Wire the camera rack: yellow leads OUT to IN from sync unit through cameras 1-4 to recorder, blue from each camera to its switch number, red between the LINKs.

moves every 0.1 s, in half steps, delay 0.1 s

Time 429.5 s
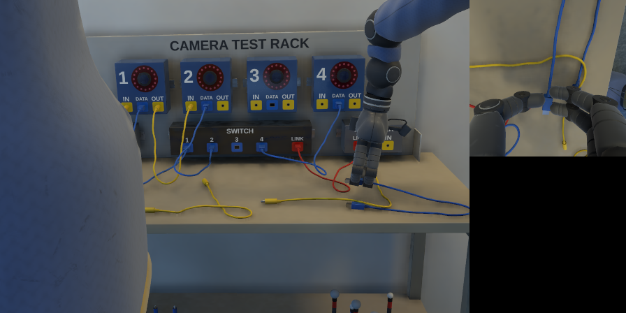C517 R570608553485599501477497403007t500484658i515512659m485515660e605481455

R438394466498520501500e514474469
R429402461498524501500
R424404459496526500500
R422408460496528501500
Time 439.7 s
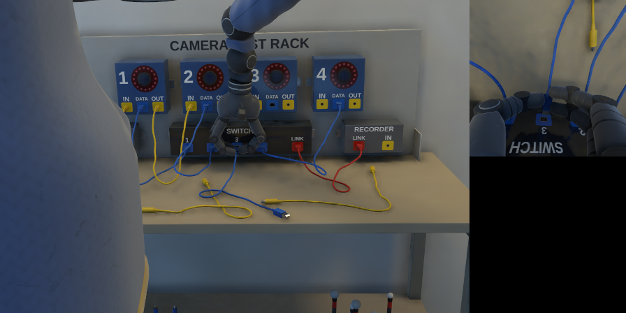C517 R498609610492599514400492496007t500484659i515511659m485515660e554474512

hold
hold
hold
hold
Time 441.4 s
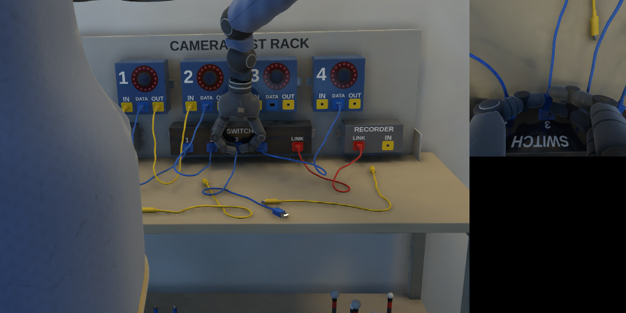C517 R499609614493599513400493501007t500484659i515511659m485515660e550475514

R500496511
hold
hold
R498496505502498499500
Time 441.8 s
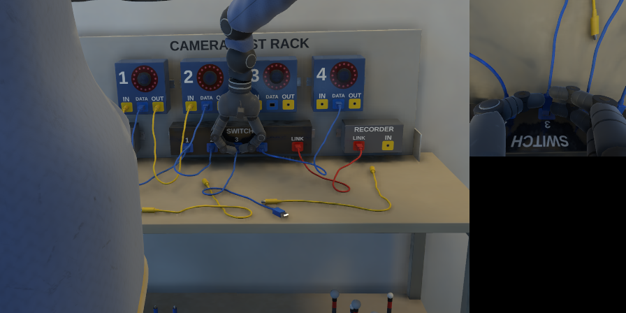C517 R499609614493599513400493501007t500484659i515511659m485515660e549475514

R497494499
R496494495502498499500
R495494493
R496494495500498500500
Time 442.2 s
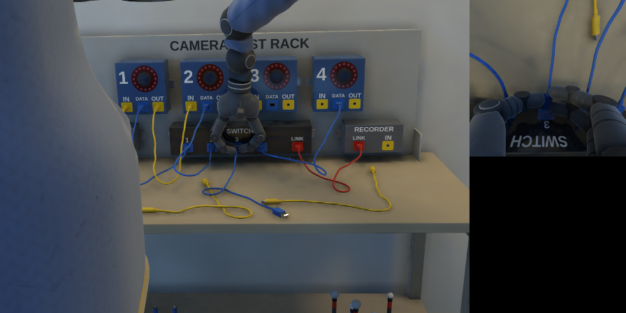C517 R498609614493599514400493500007t500484659i515511659m485515660e550475514

R499494498
R499496503
R500496504
R498496505
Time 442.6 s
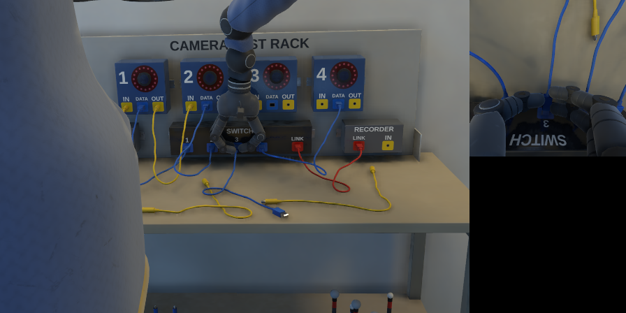C517 R498609614493599514400493499007t500484659i515511659m485515660e550475514

R498496505
hold
R499496503
hold
hold
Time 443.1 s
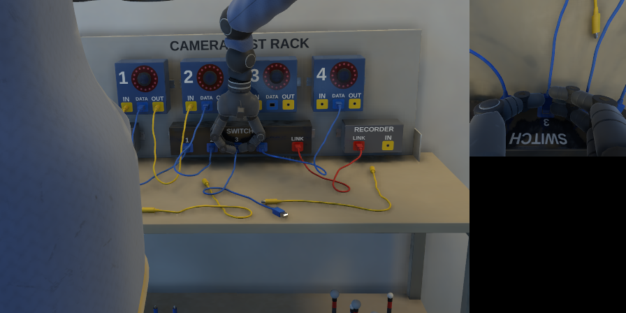C517 R498609615493599514400493500007t500484659i515511659m485515660e549475514

hold
R499496503
R498496507
R499496509
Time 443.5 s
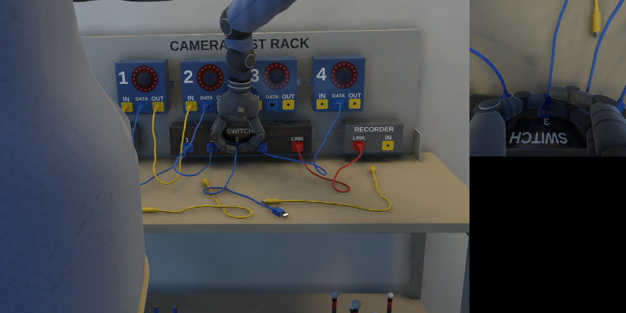C517 R498609615493599514400493499007t500484659i515511659m485514660e549475514

R500496511
R499496513
R500496515
R499496513
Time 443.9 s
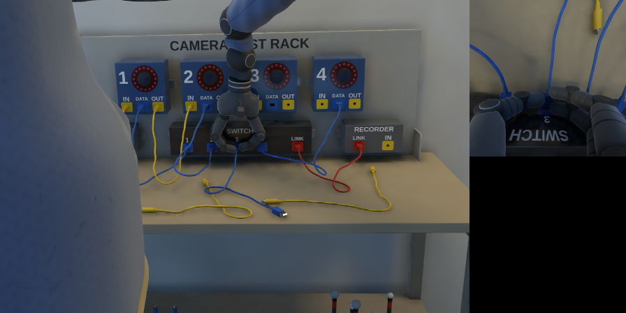C517 R498609617493599514400493499007t500484659i515511659m485515660e548476515

R499494513
R500494515
hold
hold
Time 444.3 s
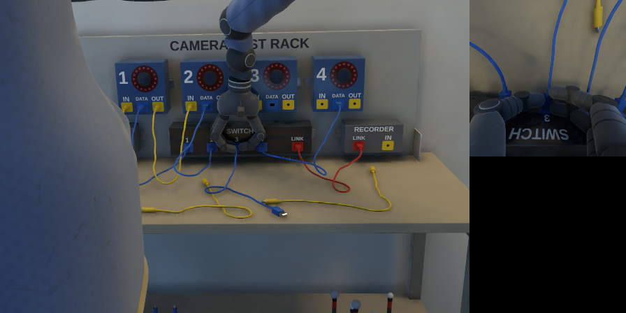C517 R498609617493599514400493499007t500484659i515511659m485515660e547476516

R499494503
R498494494e498496501
R499496492
hold
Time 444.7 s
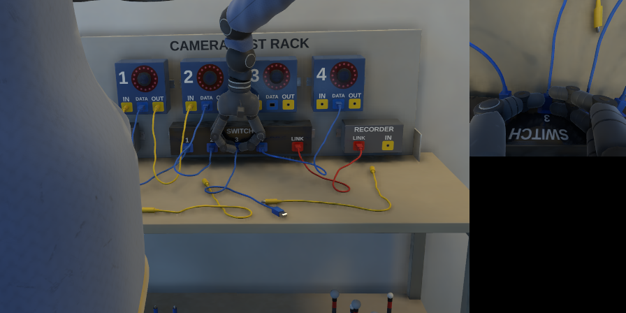C517 R498609617493599514400493499007t500484659i515511659m485514660e548475515

hold
Rt500519488i500487493
Rt500513491i500493495m500489494
Rt500501497i500504499m500500498
Rt500493500i500511501m500508500
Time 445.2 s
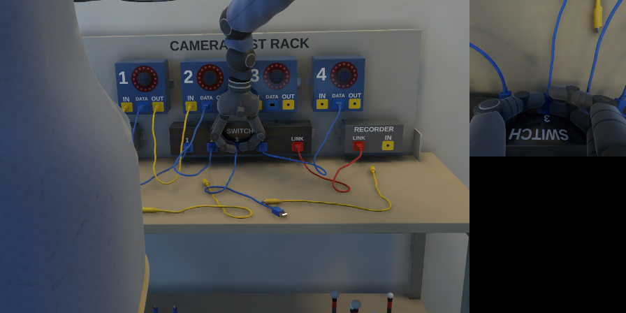C517 R498609617493599514400493499007t500484659i515511659m485515660e548475515

Rt500491500i500513502m500509500
Rt500491501i500510502m500509501
Rt500496501i500504501m500504501
Rt500499500m500501500
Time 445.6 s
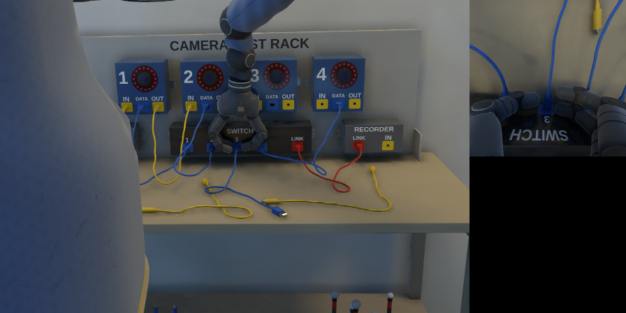C517 R498609616493599514400493499026t500475659i515523660m485524660e548475515

R497496499t500501500m500499500
hold
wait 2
R499474487
R501454470
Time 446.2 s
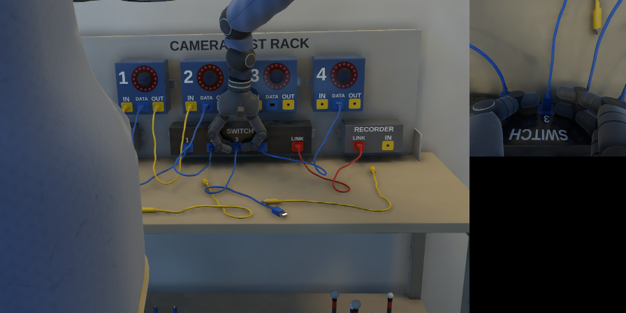C517 R498609616493599514400493499026t500475659i515523660m485523660e548475515

R500448434
R494454403500496500500e561472457
R493436406500476500500e557458454
R495414427497454499500e540444461
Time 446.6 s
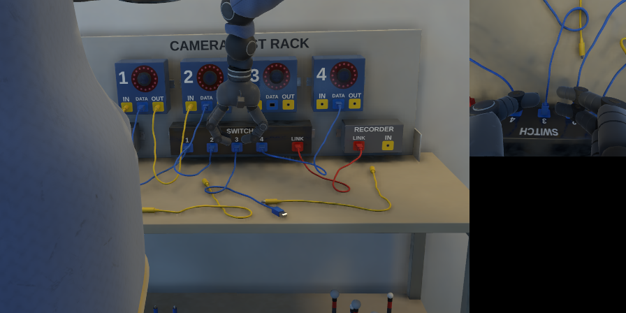C517 R498598602493599515400493496026t500475659i515523660m485523660e559468507

R497400454497434499500e523438470
R499402470497420499500e510438477
R508440467497414499500e506454483
R519482454497410499500e511472483
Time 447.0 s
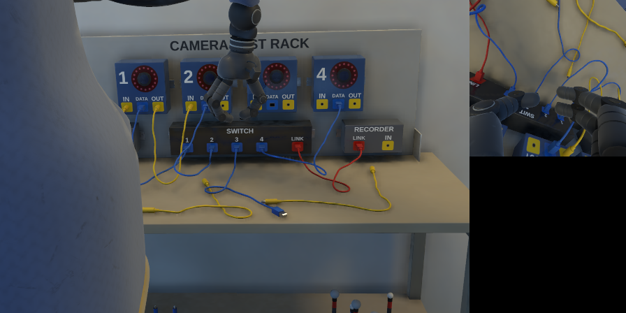C517 R498579592487599510414494449026t500475659i515523660m485523660e566455499

R525516443499412498500e512490487
R525526439499414498500e513498489
R526522434499414498500e526524483
R523508433500414500500e539550478
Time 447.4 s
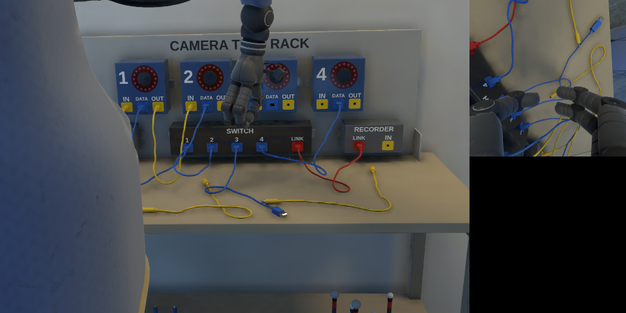C517 R504583580485599500463495407026t500475659i515523660m485523660e570450495

R524498430500416500500e541544473
R524492430500414500500
R524488429499412498500
R522482429499412498500e516494481
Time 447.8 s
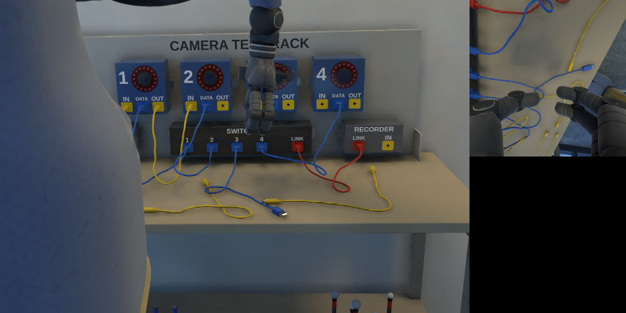C517 R509583565487599493525496403026t500475659i515523660m485523660e578456488

R520480430497412499500e518500480
R522482429497412499500e517490478
R524482429497412499500e515478477
R523486427498414501500e516480475
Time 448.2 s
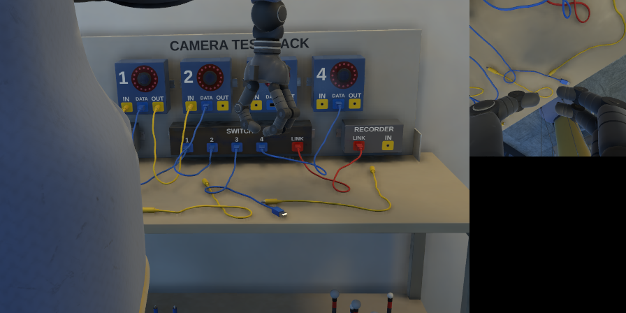C517 R515579550495599487579496439026t500475659i515523660m485523660e582454483

R523506427497414499500e515492479
R522528429499412498500e513500484
R514558447497412499500e501510504
R507582467498416501500e486524525
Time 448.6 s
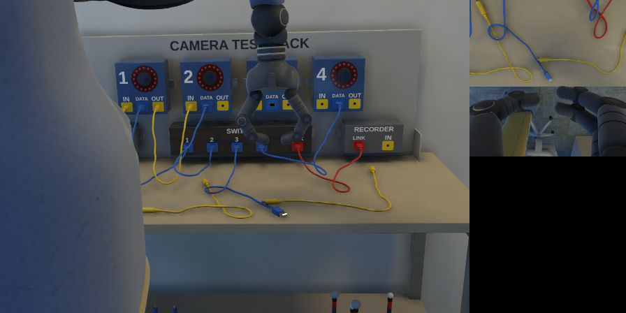C517 R520583536504599486600496499026t500475659i515523660m485523660e586451478

R501596485498422501500e480532536
R500596494500432500500
R499580498502458499500e491550525
R499556498e504556509
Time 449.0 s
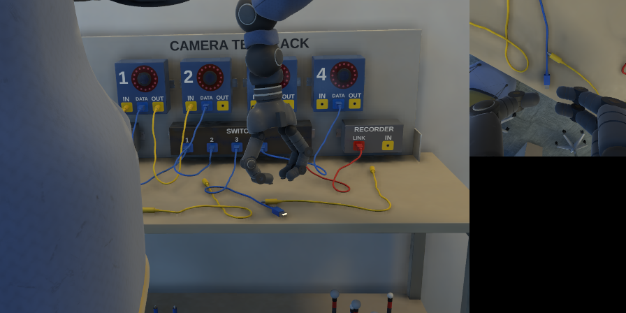C517 R521604533511599488586497550026t500475659i515523660m485523660e582456484

R499528496e510542498
Re509522494
R497496499500500500500
hold
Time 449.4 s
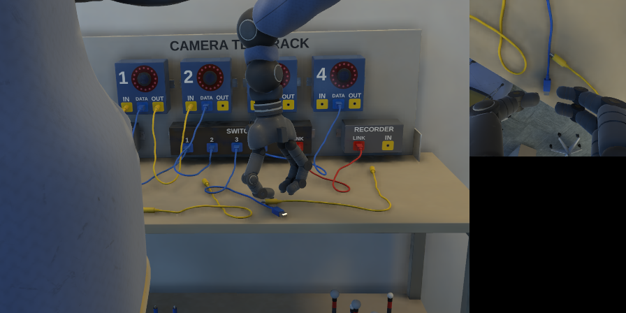C517 R521609533511599489585496552026t500475659i515523660m485523660e583464485

hold
hold
hold
R497498499
R496502501e503516501
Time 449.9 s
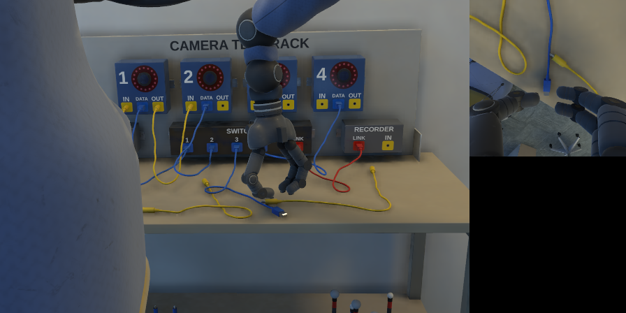C517 R521609533511599489585496552026t500475659i515523660m485523660e582464486

R494506502e504526500
R496508501e509528496
R495506504e507524497
R494506502e503516501
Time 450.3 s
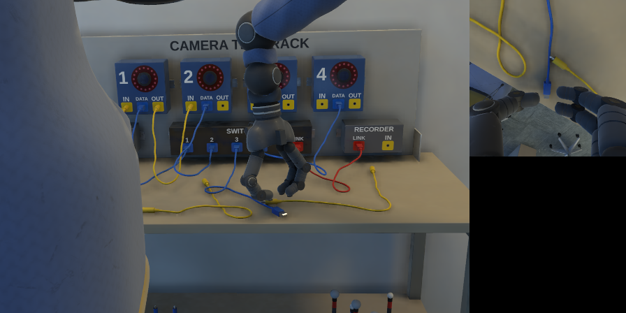C517 R521611534511599489585497552026t500475659i515523660m485523660e583468486

R494508502e498510505
R494508502e496506506
R496508501
R496506501
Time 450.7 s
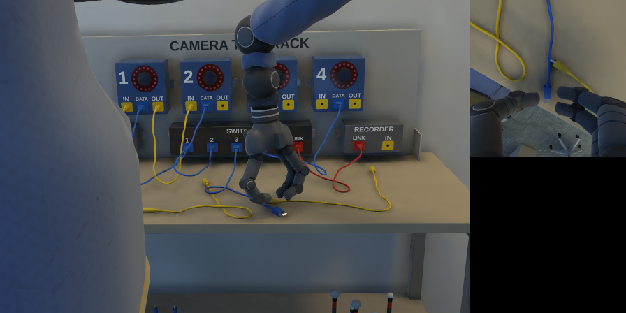C517 R520614535511599489585496552026t500475659i515523660m485523660e582470487

R495506504
R494508502
R494508502
R494506502
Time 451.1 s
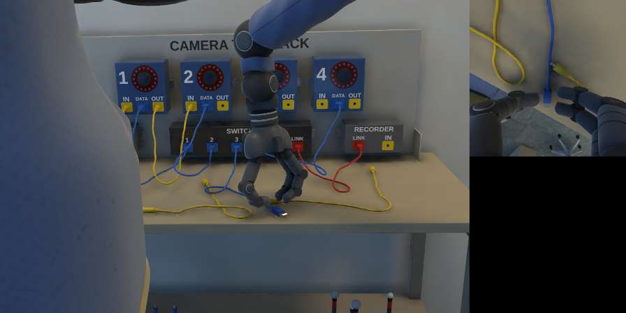C517 R519616536511599489585496552026t500475659i515523660m485523660e581471488

R496506501
R498506501
R499506498
R499506498e509518494
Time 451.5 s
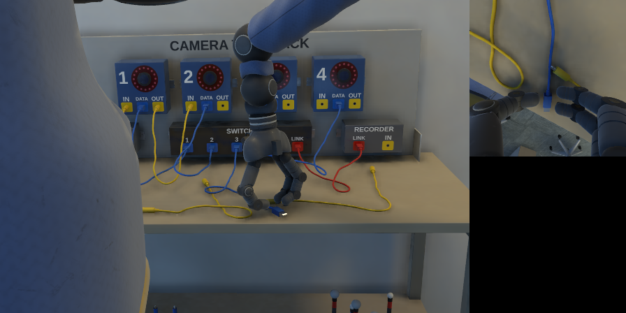C517 R519618536511599489585496552026t500475659i515523660m485523660e580472490

R499508498e509526494
R499508498e509524494
R497506497e507522495
R497506499e502516499
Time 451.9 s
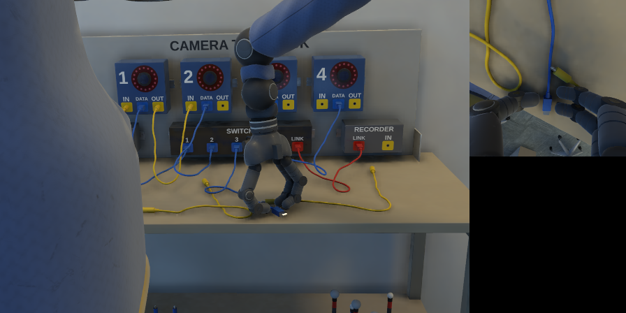C517 R519620536511599489585497552026t500475659i515523660m485523660e581476489

R497506499
R497496497
hold
hold
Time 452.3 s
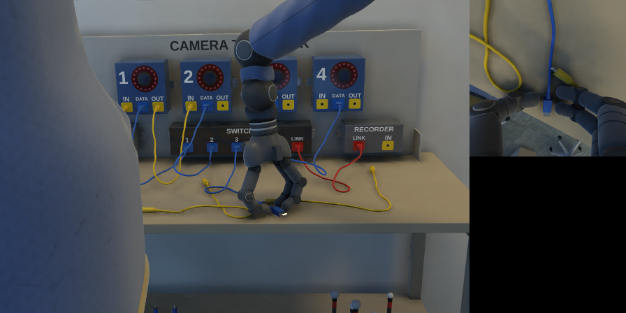C517 R519620536511599489585496552026t500475659i515523660m485523660e581477489

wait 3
Rt500505500i500495500m500495500
R500496496
Ri500495500m500495500
Rt500503500i500495500m500495500
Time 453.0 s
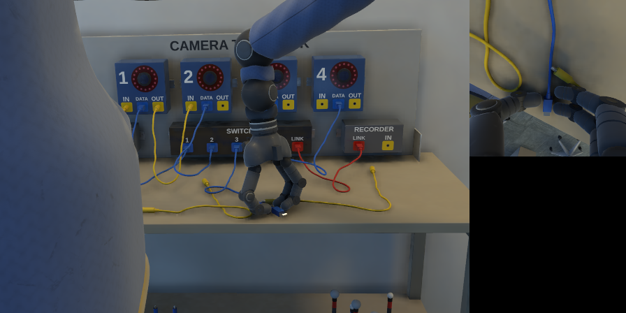C517 R519620536511599489585496552018t500479659i515519660m485519660e581477489

Rt500503500i500495500m500495500
Rt500503500i500495500m500495500
Rt500499500i500495500m500500499
Ri500495500m500501499
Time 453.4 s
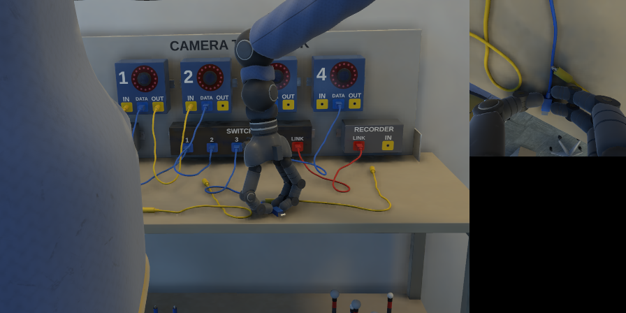C517 R519620536511599489585496552010t500482659i515514660m485515661e582477488

Ri500495500
Ri500495500
Rt500501500i500499500
Rt500509496i500495497m500494498
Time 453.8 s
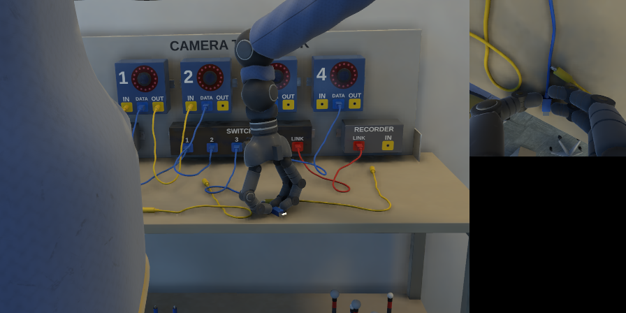C517 R519620536511599489585496552011t500480659i515509660m485516660e582477488

R499500496t500516491i500490493m500488494
Rt500520488i500485490m500484492
R499500498i500485491
R499500498
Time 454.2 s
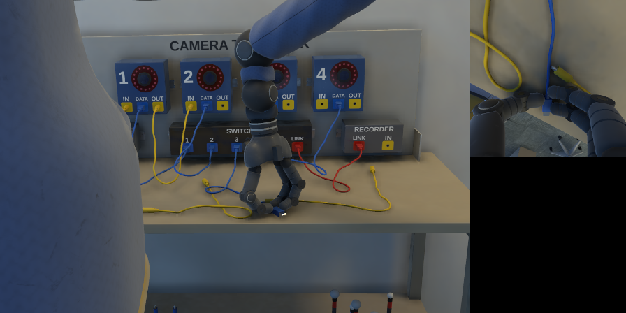C517 R519621536511599489585496552006t500483658i515509659m485515659e582477488

Rt500519488
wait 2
R500474504
R501450513500506500500
R499432520502536499500
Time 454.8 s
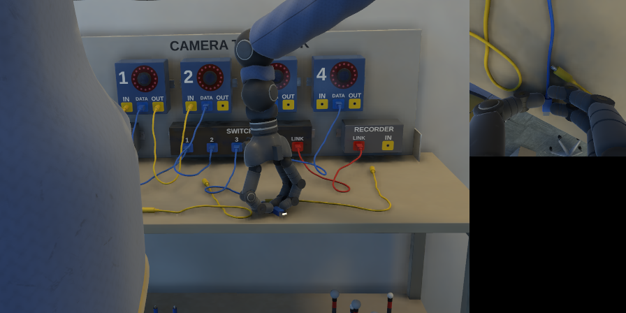C517 R519619536511599489585496552006t500484658i515509659m485515659e582476488

R501428523502568499500
R502436527500586500500e508488488
R503446531500590500500e505492492
R500456534499590498500e506500493
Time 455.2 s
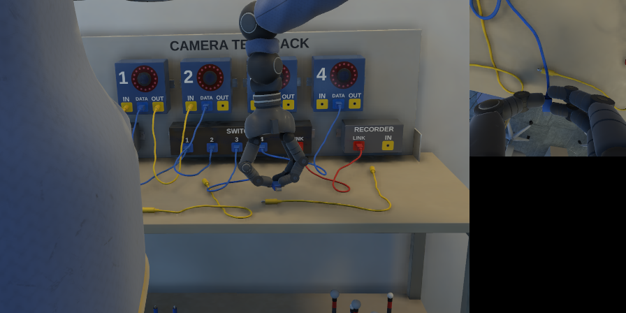C517 R520605541506599486599496513006t500484658i515509660m485515659e584472485

R500462534499588498500e508506493
R502468533499588498500e506508493
R503470535500590500500e507502491
R503472535500590500500e505488492
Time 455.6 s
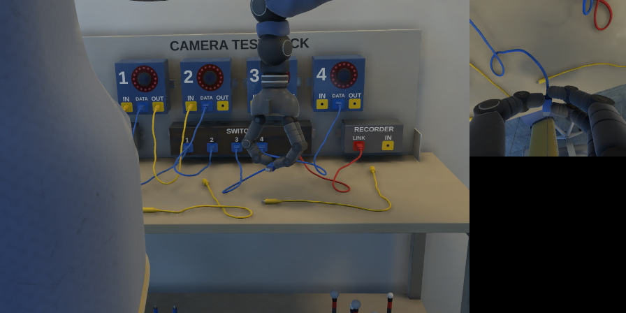C517 R520597549497599485586495449006t500484658i515509659m485515659e586472483

R501472536500590500500e505488492
R501476536500590500500e507506491
R501478536498590501500e514518486
R501478536498590501500e514518486
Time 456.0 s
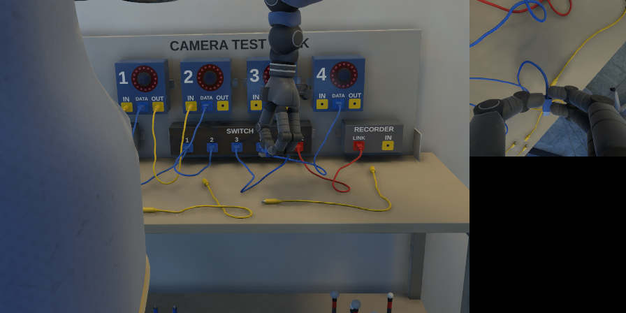C517 R521592557488599489536494407006t500484659i515509659m485515659e588471481

R501478536500590500500e512514487
R501476536500590500500e512514487
R499476535500590500500e509512490
R499478537501590502500e504510494
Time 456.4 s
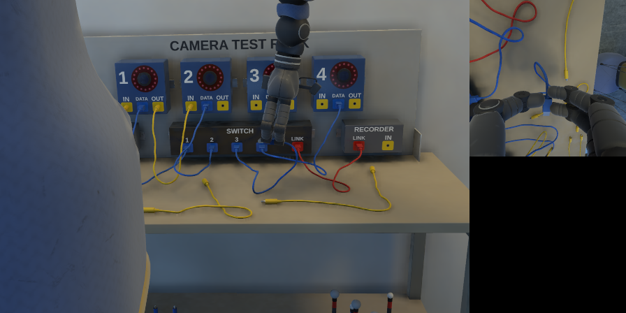C517 R521588566483599498470493405006t500484659i515509659m485515659e590473478

R501476540501590502500
R501476540499590503500
R500474543501590502500
R500472549501590502500e486502518
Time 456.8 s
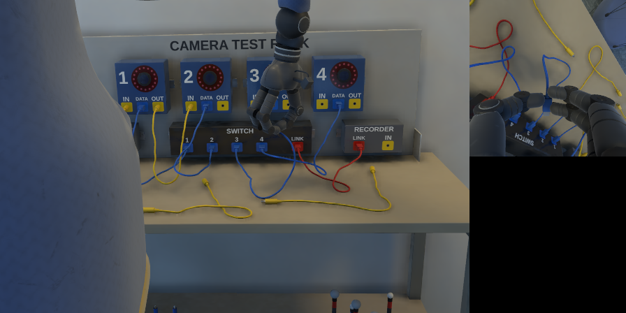C517 R522584575484598508418491444006t500484659i515509659m485515659e591475477

R501470558501584502500e474494532
R499468580500562500500
R501474596500536500500
R501490592502516499500
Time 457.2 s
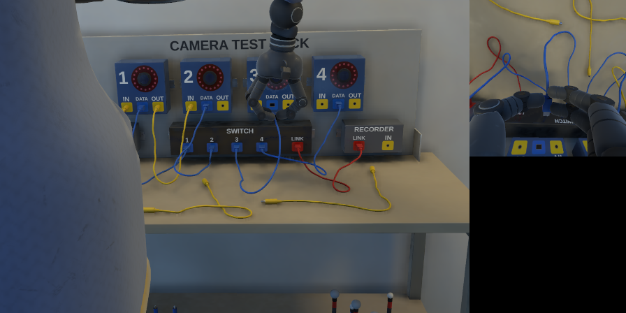C517 R522579589490598515401490499006t500484659i515509659m485515659e585474484

R504510569
R503510546
R503502529t500519487i500484491m500484492
R500496515
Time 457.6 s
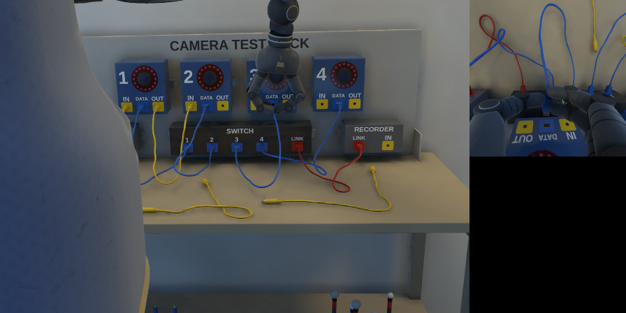C517 R523579605491598516401490506006t500484659i515509659m485515659e576475494

hold
hold
hold
hold
